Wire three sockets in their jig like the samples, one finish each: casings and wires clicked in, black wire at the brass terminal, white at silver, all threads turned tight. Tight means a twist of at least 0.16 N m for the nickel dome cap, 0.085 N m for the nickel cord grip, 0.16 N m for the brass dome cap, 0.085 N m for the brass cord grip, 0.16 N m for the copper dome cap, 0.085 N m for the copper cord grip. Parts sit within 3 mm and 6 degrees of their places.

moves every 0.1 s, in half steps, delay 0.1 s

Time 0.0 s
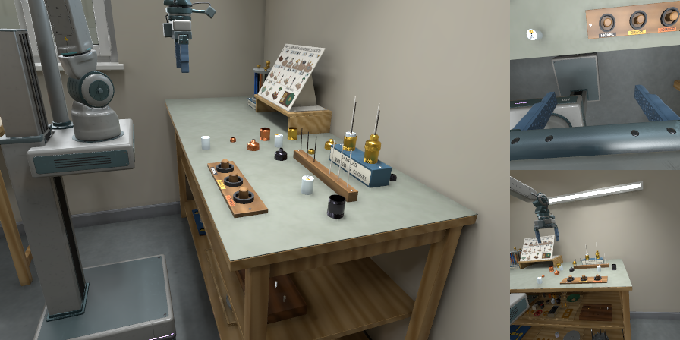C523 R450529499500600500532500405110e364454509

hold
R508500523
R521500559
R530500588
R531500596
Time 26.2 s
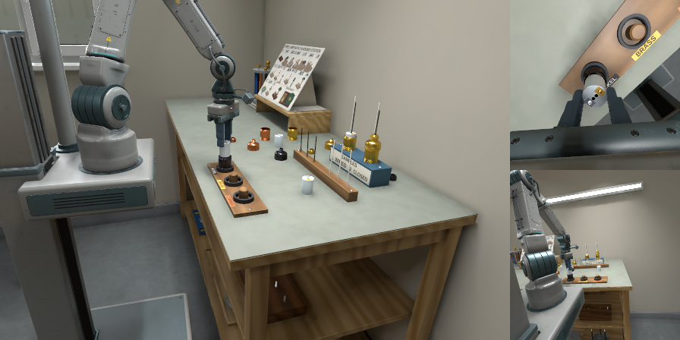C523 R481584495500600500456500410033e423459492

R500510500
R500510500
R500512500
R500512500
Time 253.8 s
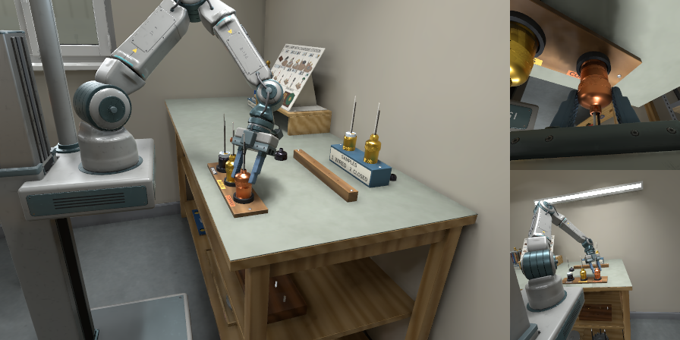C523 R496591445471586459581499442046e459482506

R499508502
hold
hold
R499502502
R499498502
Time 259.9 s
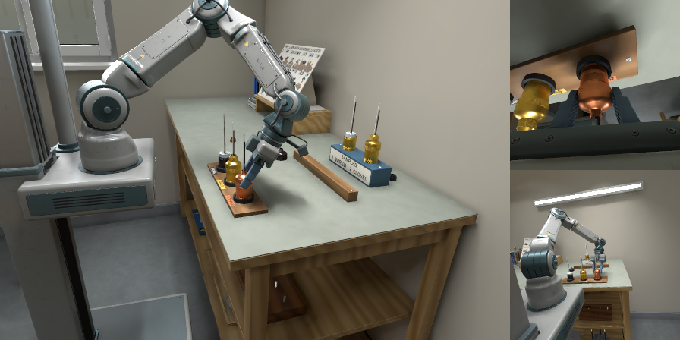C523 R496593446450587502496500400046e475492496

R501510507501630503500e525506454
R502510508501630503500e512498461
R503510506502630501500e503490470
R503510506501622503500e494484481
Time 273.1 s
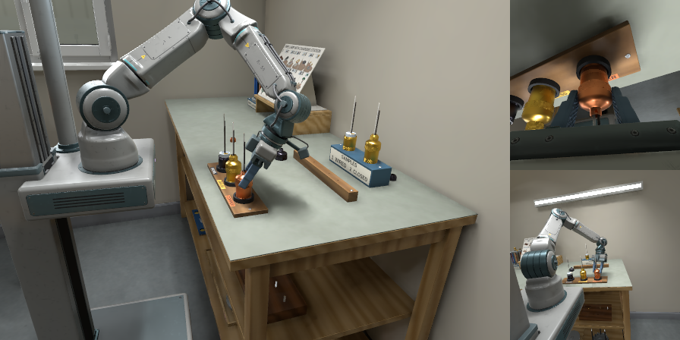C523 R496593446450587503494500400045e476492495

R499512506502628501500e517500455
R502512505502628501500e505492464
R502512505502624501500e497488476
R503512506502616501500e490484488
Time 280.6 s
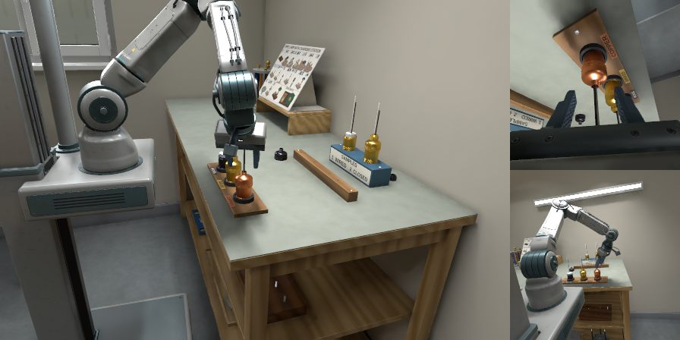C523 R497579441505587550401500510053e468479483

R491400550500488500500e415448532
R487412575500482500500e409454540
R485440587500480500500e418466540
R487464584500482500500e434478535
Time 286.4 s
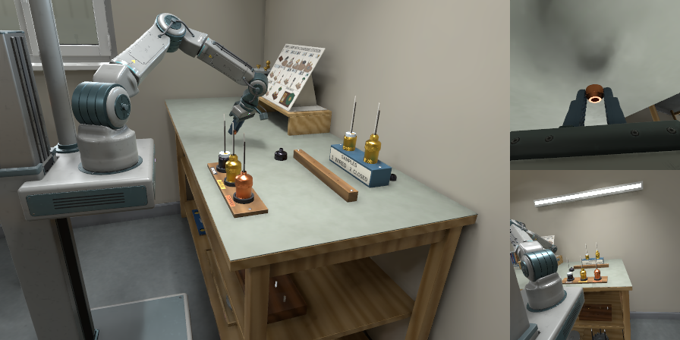C523 R483598576459587528444500417024e431505544

R524454374500458500500e524468472
R524456366500454500500e528468469
R527456365498454499500e528470469
R527456365498454499500e528470469
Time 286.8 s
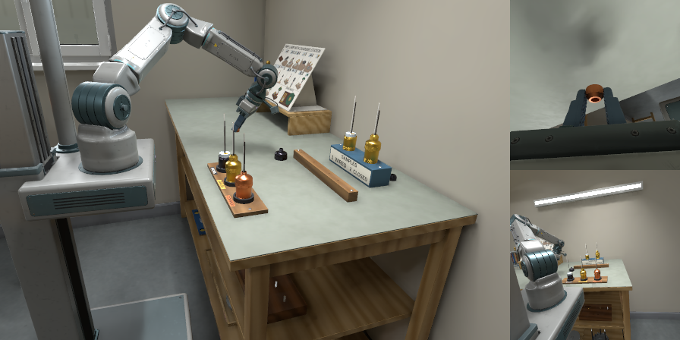C523 R487587549452587515473501404024e435498538

R528456363497454501500e527470467
R528456363500454500500e525470466
R527458365500454500500e522470464
R525458364500454500500e520468463
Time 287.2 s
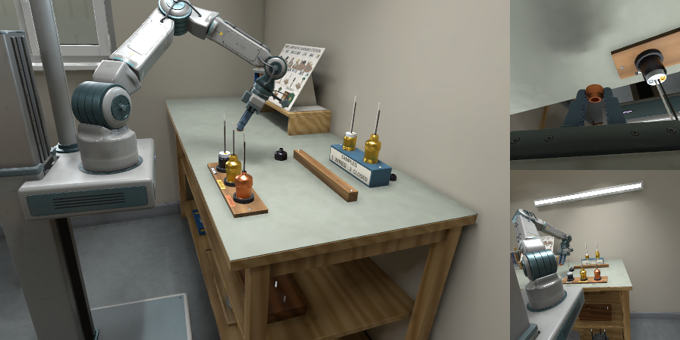C523 R491579525450587501500501400024e440491531

R527456365498454499500e519468460
R528456363498454499500e517468459
R528456363498454499500e515468458
R528458363498454499500e515468456
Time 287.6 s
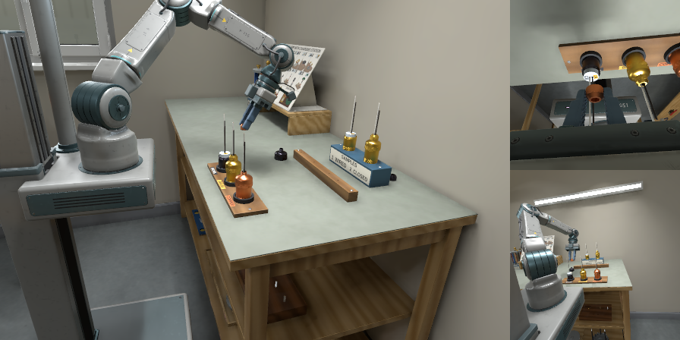C523 R495570498453587485531501405024e444484523

R529458366498454499500e512468452
R529456366498454499500e509468450
R529458370498456499500e509468450
R524468388498462499500e507474456
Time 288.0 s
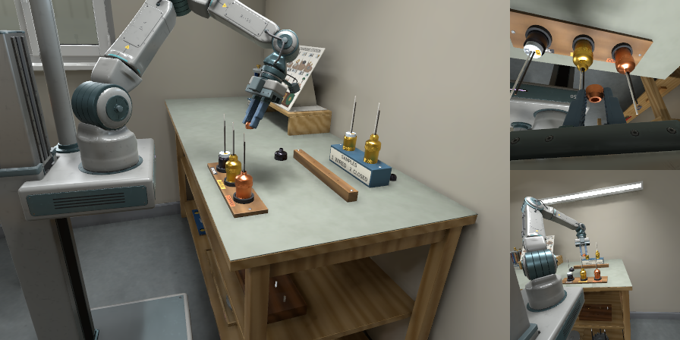C523 R500560467461587470562501421024e446478513

R519478413498470499500e506482467
R513488450498482499500e503490481
Re501496494
R501500498500498500500
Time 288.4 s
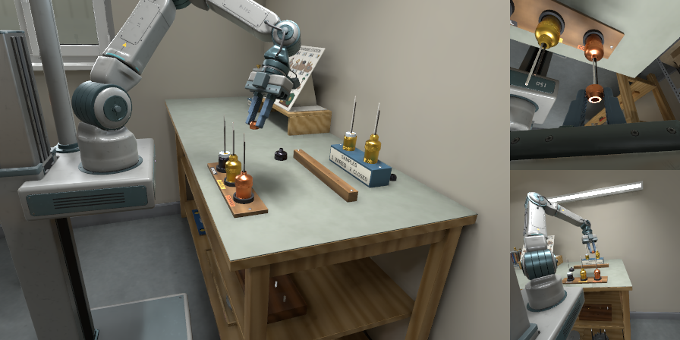C523 R503556452467587463574500433024e447473506

hold
hold
R482500479
R467502460
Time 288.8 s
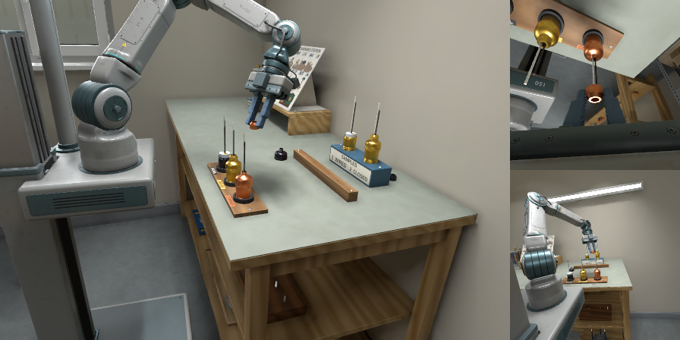C523 R503556452467587463575500434024e447473506

R465504459
R478508473
R490516490e502504505
R496526495
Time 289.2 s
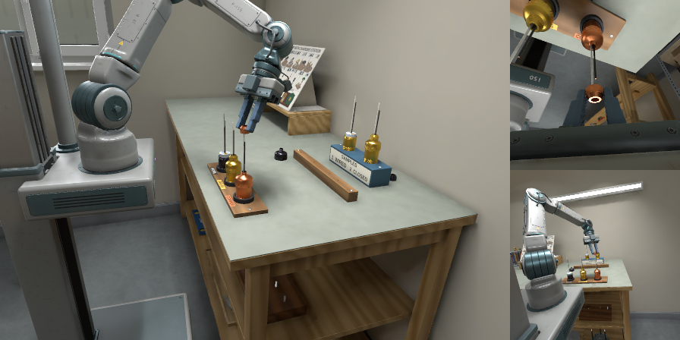C523 R497558445467587463575500433024e444470503

R500534500
R502542501
R500552500
R500562500
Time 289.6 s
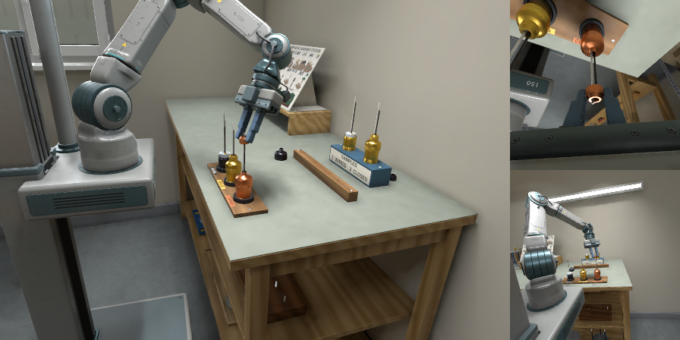C523 R496565445466587463575500433024e447473505

R499570502
R501572503e534534518
R502558501
R500540500
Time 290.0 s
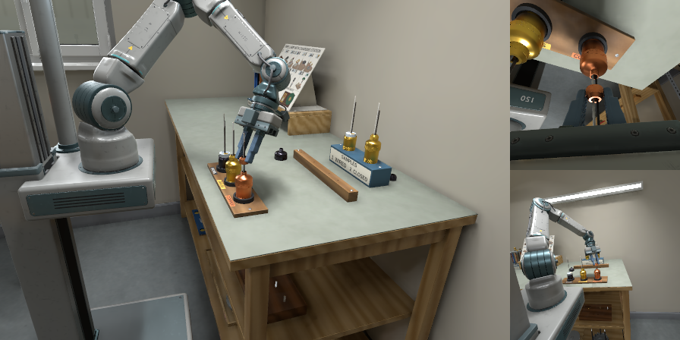C523 R496579445466586463575500433024e454479507

R500518500
hold
R500500500
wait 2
R500502500
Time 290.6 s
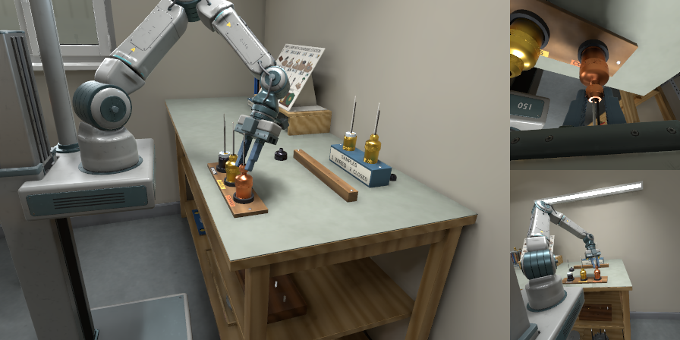C523 R496583445467587463575500433024e457481508

R500504500
R501510498
R501512498
hold
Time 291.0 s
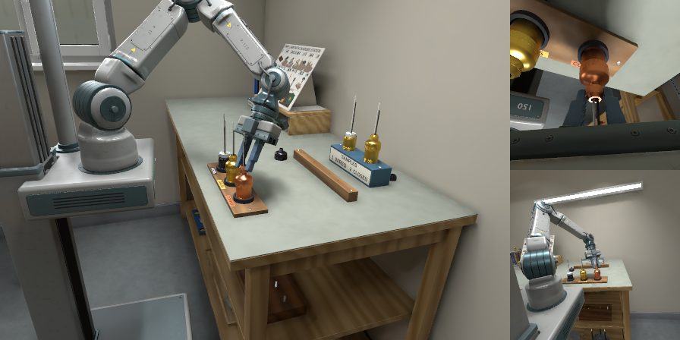C523 R496583445467587463575500433024e457482508

hold
R501512498
hold
hold
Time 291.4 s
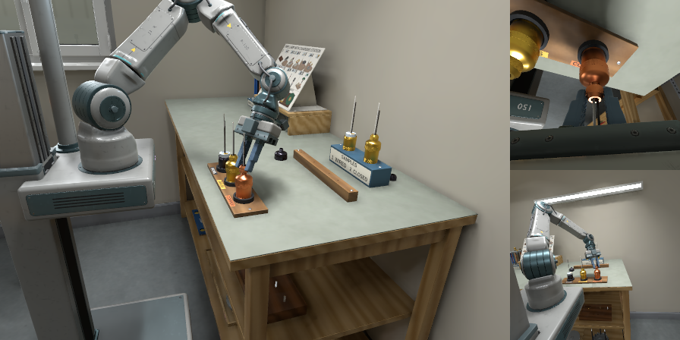C523 R496583445466586462574500433024e457482508

R501504498
R501498498
R501496498
R501498498
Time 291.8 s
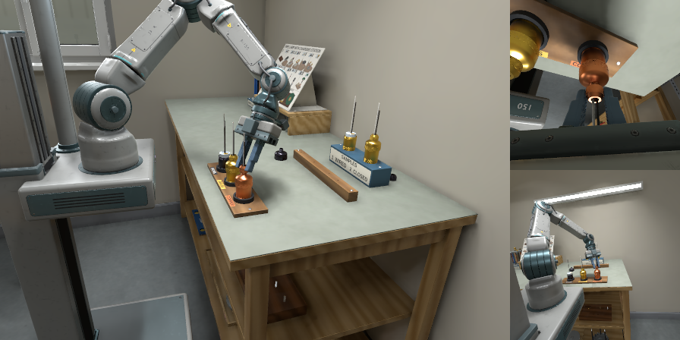C523 R497583445467587463575500433024e457482508

R500504500
R502512501
hold
hold
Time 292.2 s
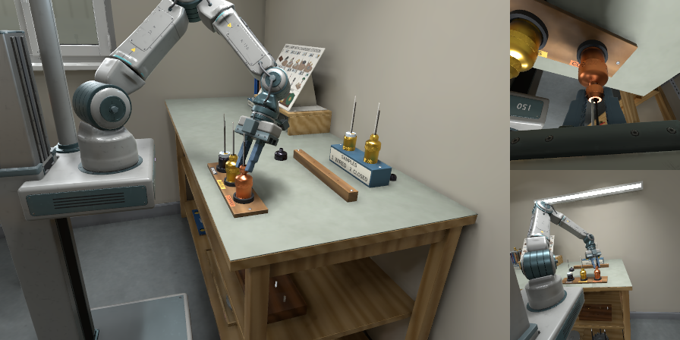C523 R497583445466587463574500433024e457482508

R500502500
R500498500
R499496502
R499498502
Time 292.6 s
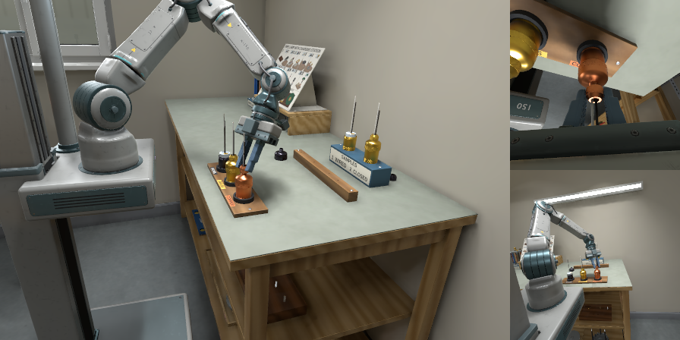C523 R497583444467587463575500433024e457481508

R500506500
R500512500
hold
R500510500
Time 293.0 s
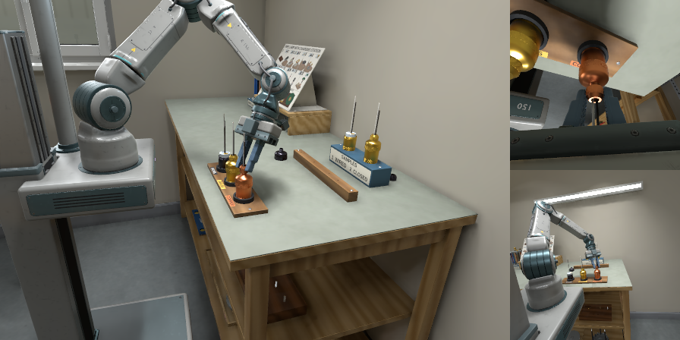C523 R497583445466587463575500433024e457481508

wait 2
R498502499
R498496499
R498494499e493498505
hold
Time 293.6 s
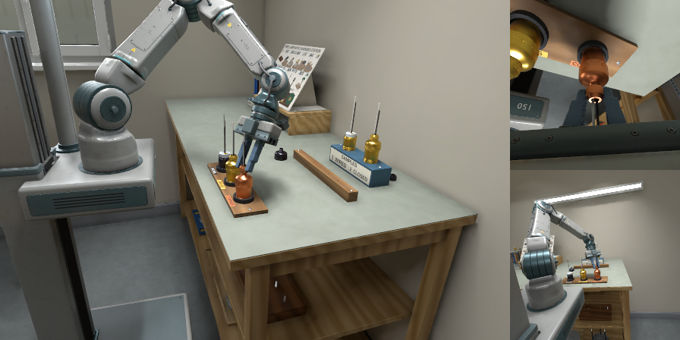C523 R496583445467587463575500433024e457481507

hold
hold
hold
R500508500
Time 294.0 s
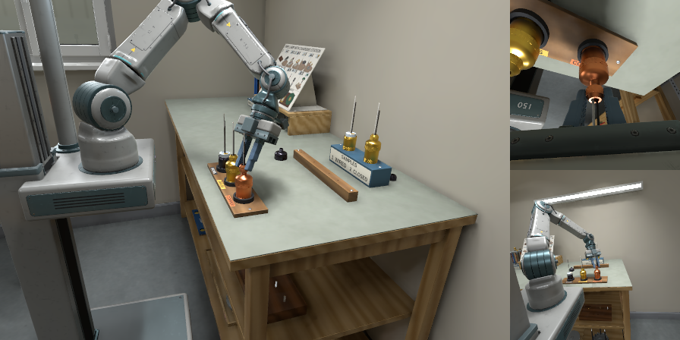C523 R496583445467587463575500433024e456481508

R500512500
R500510500
hold
hold
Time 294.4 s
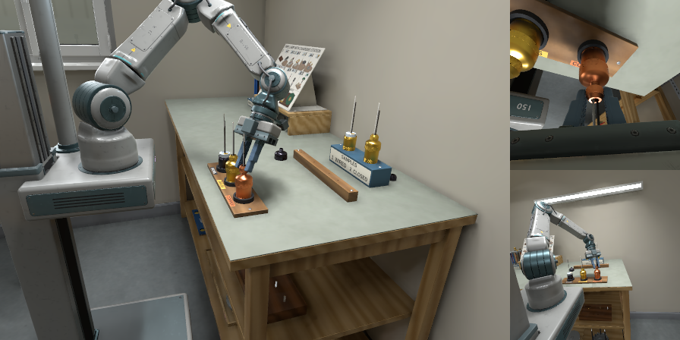C523 R496583445467587463575500433024e457482508

R500502500
R500496500
hold
hold
R500504500
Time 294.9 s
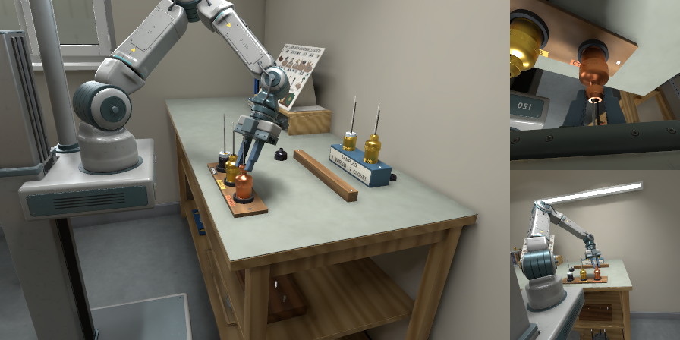C523 R496583445467587463575500433024e457481508

R500510500
R500510500
hold
hold
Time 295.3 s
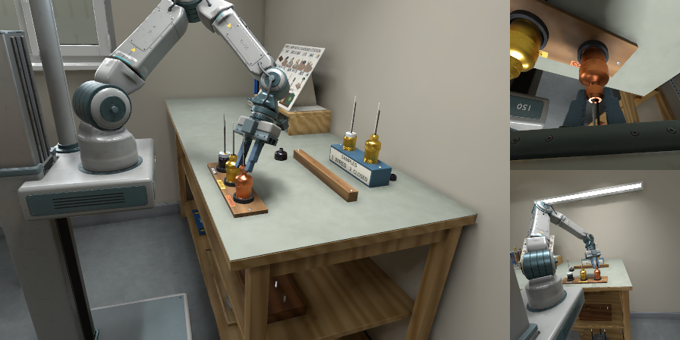C523 R496583445467587463575500433024e457482508

R500502500
R500496500
R503494499
hold
hold
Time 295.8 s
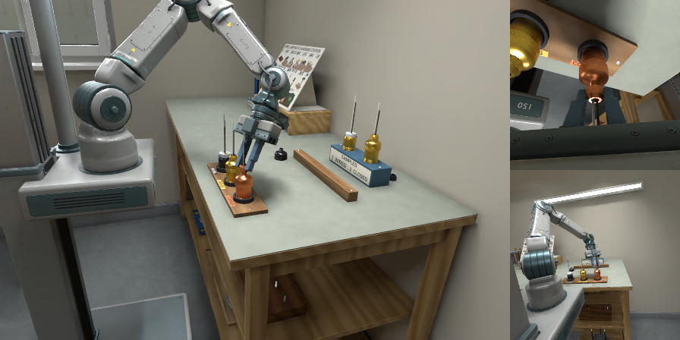C523 R497583445467587463575500433024e457481508

hold
R500506500
R500512500
R500510500
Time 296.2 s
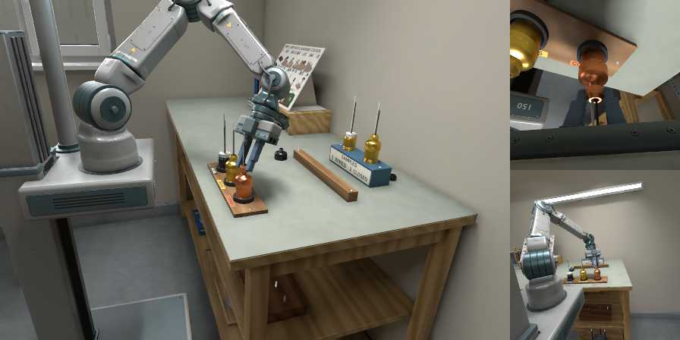C523 R497583445467587463575500433024e457481508

R500508500
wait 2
R500502500
R500496500
hold
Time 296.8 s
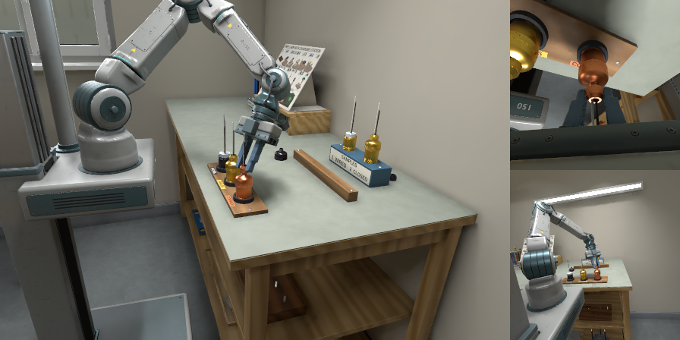C523 R497583445466586462575500433024e457482508

hold
R498504499
R500510500
R500510500
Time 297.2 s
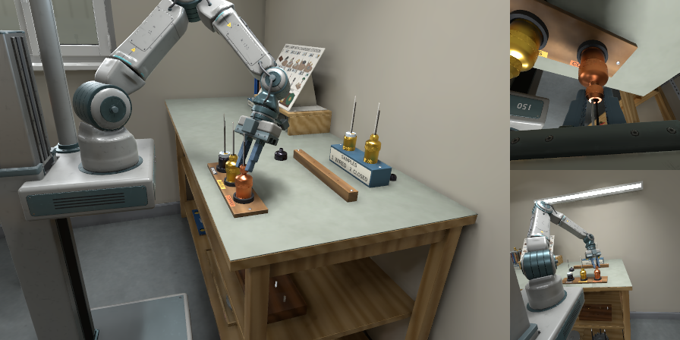C523 R497583445467587463575500433024e457481508

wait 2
R500500500
R500496500
R499494502
R499496502
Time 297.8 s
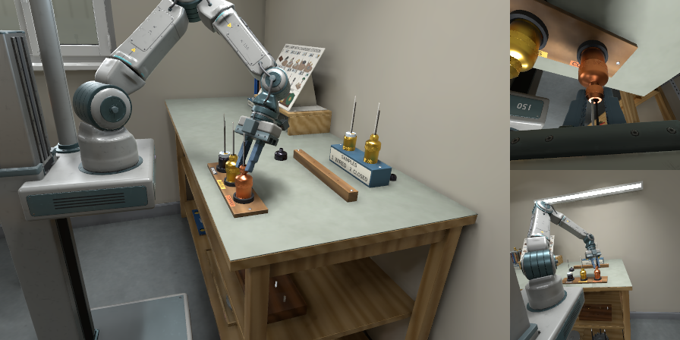C523 R497583445467587463575500433024e457481508

hold
hold
R500506500
R500512500
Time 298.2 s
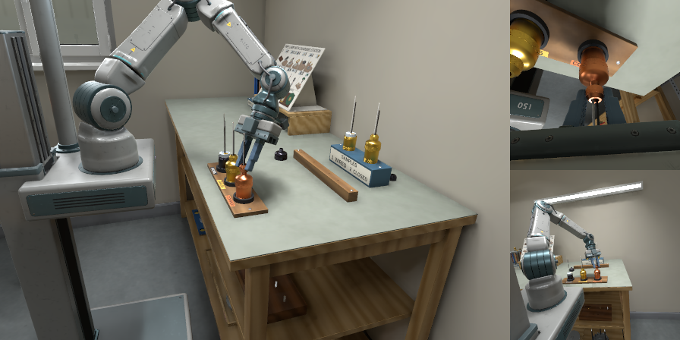C523 R497583445467587463575500433024e457481508

hold
hold
R500502500
R500496500
hold
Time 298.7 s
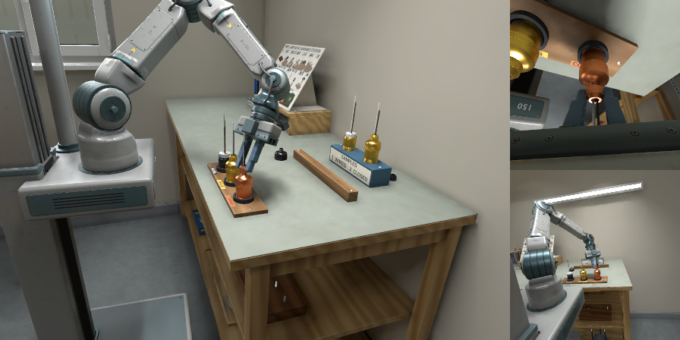C523 R497583445466586462575500433024e457482508

hold
R500506500
R500512500e505508507
Re504508509
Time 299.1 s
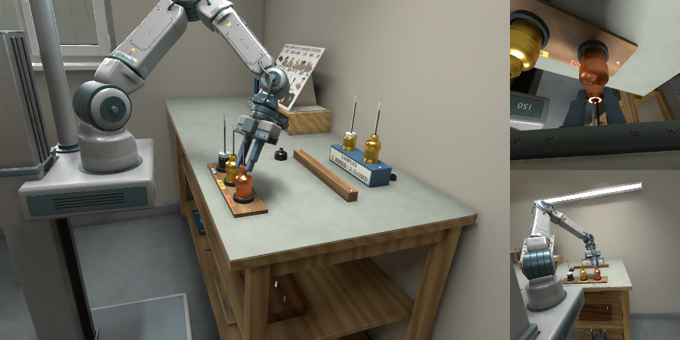C523 R496583445467587463575500433024e457481507

hold
hold
hold
R499502497
R499496497
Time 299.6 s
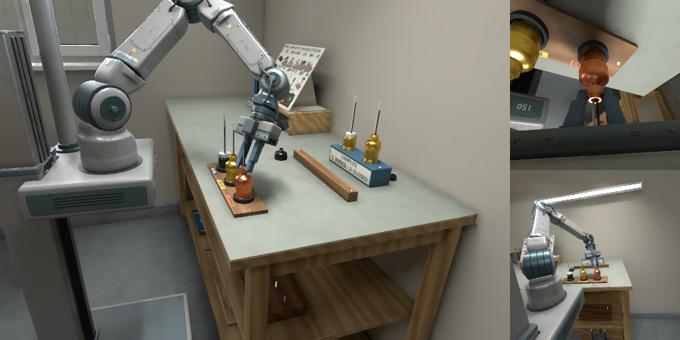C523 R497584445467586462575500434024e457482509

hold
R498496499
hold
hold
hold
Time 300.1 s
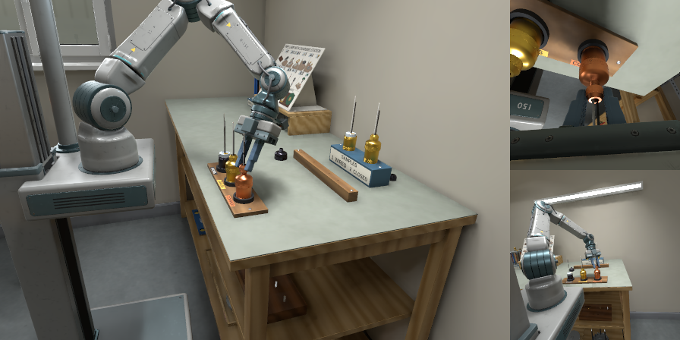C523 R496583445467587463575500433024e457481508

R500506500
R500510500
R500510500
hold
hold
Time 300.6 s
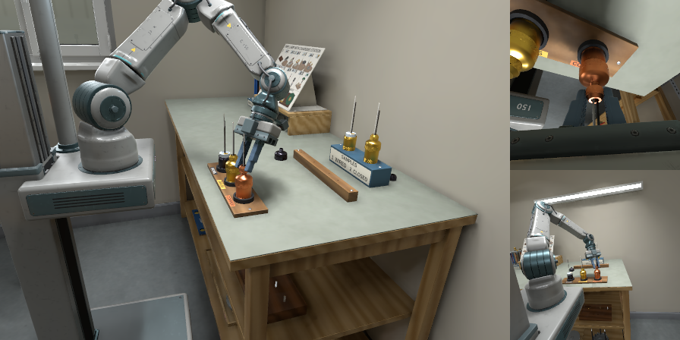C523 R496583445467587463575500433024e457482508

R500500500
R500494500
hold
hold
R501506498
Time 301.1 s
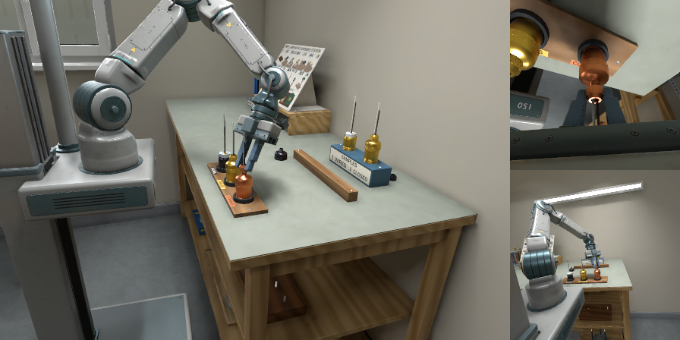C523 R496583445467587463575500433024e457481508

R501512498
R500510500
hold
hold
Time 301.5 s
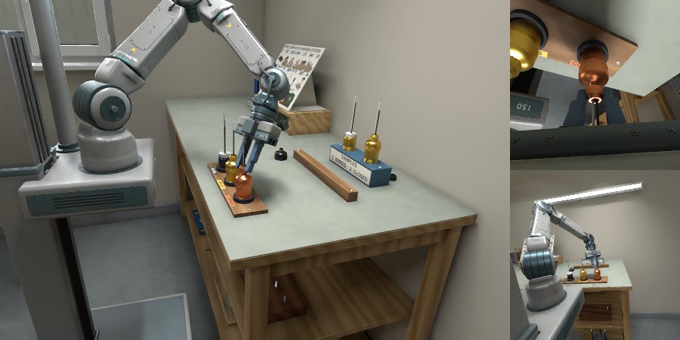C523 R496584444467587463575500433024e457482508

R500500500
R500494500
R501494503
hold
